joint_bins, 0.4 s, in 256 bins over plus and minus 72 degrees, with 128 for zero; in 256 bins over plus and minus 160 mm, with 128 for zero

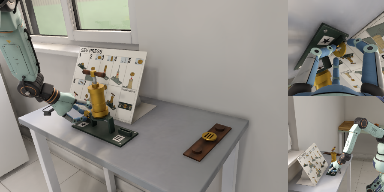R joints -39 45 102 94 -40 -65, 513 259 39, 60 -26 -76, 79 6 60, 44, tips 0 -8 146, 35 20 147, -36 21 147. Torso joints 269. Base. Camera -106 -400 470, 79 47 -39, 48 -88 -8

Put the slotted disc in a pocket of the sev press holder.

127 115 141 127 132 101 80 128 128 128 128 128 128 128 128 128 128 128 128 128
